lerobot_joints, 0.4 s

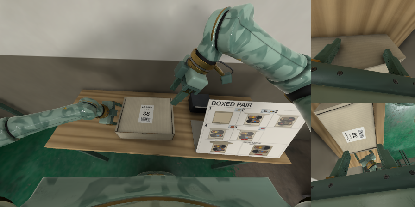R joints 84 36 -62 123 129 -110 33, 381 -65 1103, 1 38 -93, -100 5 1, 60. L joints 54 60 -78 116 62 -57 -17, 449 213 847, 39 -31 -87, 91 -4 42, 96. Torso joints 350. Base. Head 0 53. Camera 135 0 1378, 60 0 -80, 0 -100 0
{"right_j1.pos": 83.7, "right_j2.pos": 36.4, "right_j3.pos": -62.3, "right_j4.pos": 122.6, "right_j5.pos": 129.2, "right_j6.pos": -109.7, "right_j7.pos": 32.7, "right_grip.pos": 55, "left_j1.pos": 53.5, "left_j2.pos": 59.6, "left_j3.pos": -78.3, "left_j4.pos": 115.6, "left_j5.pos": 61.9, "left_j6.pos": -57.0, "left_j7.pos": -17.3, "left_grip.pos": 87, "t1.pos": 350.1, "forward.pos": 0.0, "left.pos": 0.0, "turn_left.pos": 0.0, "pan.pos": 0.0, "tilt.pos": 53.4}

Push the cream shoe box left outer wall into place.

{"right_j1.pos": 85.3, "right_j2.pos": 40.9, "right_j3.pos": -61.0, "right_j4.pos": 123.5, "right_j5.pos": 134.0, "right_j6.pos": -110.8, "right_j7.pos": 30.7, "right_grip.pos": 55, "left_j1.pos": 53.5, "left_j2.pos": 53.1, "left_j3.pos": -78.3, "left_j4.pos": 116.4, "left_j5.pos": 59.2, "left_j6.pos": -63.1, "left_j7.pos": -9.9, "left_grip.pos": 87, "t1.pos": 349.7, "forward.pos": 0.0, "left.pos": -0.1, "turn_left.pos": 0.0, "pan.pos": 0.0, "tilt.pos": 53.4}
